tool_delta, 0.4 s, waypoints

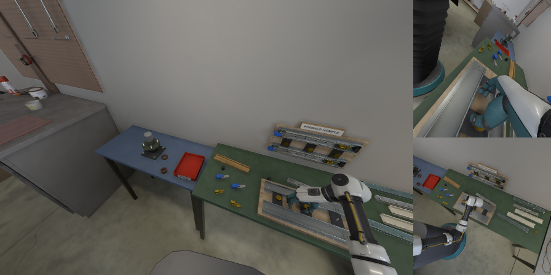R 421 656 285, 0 100 0, -92 0 38, 49, tips 19 13 125, 24 77 125, 7 77 125, -10 41 67, -21 39 60. Base. Camera 698, 0 64 77, 100 0 0

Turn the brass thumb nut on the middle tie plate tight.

R471493500500500500493t494506500i500501500m500500500r500500498l500500500 B500500500
